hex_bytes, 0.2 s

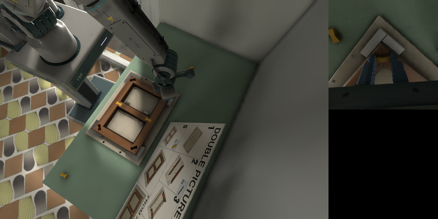R 1 635 285, 0 100 0, 27 0 -96, 23. Base. Camera 1522, -1 94 33, 100 1 0

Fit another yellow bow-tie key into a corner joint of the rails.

800800800800800800A7B800800800
